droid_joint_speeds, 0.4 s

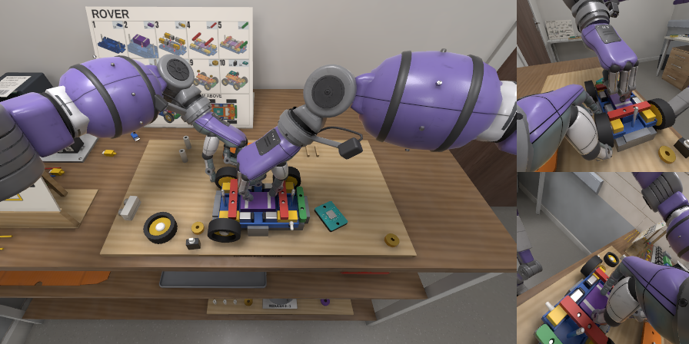R joints 112 36 -92 102 109 -57 -48, 440 -5 878, 0 1 -100, -26 97 1, 18, tips 15 23 125, 15 69 126, 7 44 75, -10 40 66. L joints 106 27 -87 62 127 -82 -52, 494 63 860, -50 1 -87, 1 100 0, 34, tips 8 -14 124, 13 -81 125, 6 -45 63, -10 -43 55. Torso joints 382. Base. Head 0 50. Camera 178 0 1256, 64 0 -77, 0 -100 0

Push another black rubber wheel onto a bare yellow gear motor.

[0.00, 0.00, 0.00, -0.01, 0.00, 0.00, 0.00, 0.98, 0.001, 0.008, -0.001, 0.002, -0.005, -0.001, 0.000, 0.000, 0.000, 0.000, 0.000, 0.000, 0.00, -0.07, 0.02, -0.15, 0.00, -0.06, -0.05, 0.81, -0.002, 0.000, -0.001, 0.000, 0.000, 0.000, 0.000, 0.000, 0.000, 0.000, 0.000, 0.000, 0.000, 0.000, 0.000, 0.000, 0.00, 0.00]
